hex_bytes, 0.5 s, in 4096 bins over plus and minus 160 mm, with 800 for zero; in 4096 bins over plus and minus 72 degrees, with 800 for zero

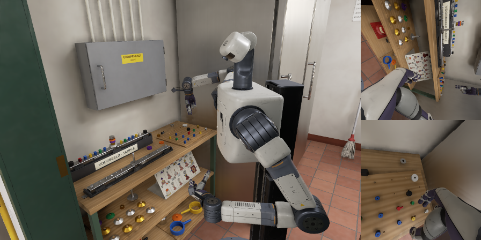R 47 487 1490, 13 93 -35, 2 35 94, 58, tips 15 11 125, 24 84 126, 6 84 125, -10 40 66, -21 39 59. L 65 609 867, 25 -26 93, 66 -66 -36, 96, tips 15 12 123, 21 -106 124, 4 -106 125, -13 -107 122, -28 -104 102. Base. Camera 662, -2 34 94, 100 4 0

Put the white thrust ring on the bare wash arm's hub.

955D909B569981D6985F68078138018008048017FF8037FD800800800800800800800800800800800800000800800800800800800800800800800800800800800800800800800
